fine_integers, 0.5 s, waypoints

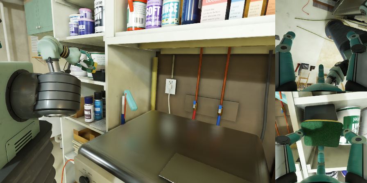R 586 -212 1405, 69 -65 -30, 69 48 55, 67, tips 0 -53 147, 48 29 146, -13 8 147. L 406 218 1469, 0 0 -100, 0 -100 0, 142, tips 0 82 147, 71 -41 147, -71 -41 147. Camera -343 -347 1421, 96 -17 -20, -17 -99 3
58577,-21220,140459,11873,14588,-986,6696,0,-5348,14655,4752,2865,14637,-1339,775,14715,40642,21823,146922,31400,16,-32,14210,0,8202,14656,7110,-4105,14652,-7110,-4104,14653

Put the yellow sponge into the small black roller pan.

59404,-21879,140809,12235,14908,-945,5177,0,-5082,14704,4440,2585,14707,-1180,700,14651,40605,21812,146932,31409,16,-13,14210,0,8202,14656,7110,-4105,14652,-7110,-4104,14653
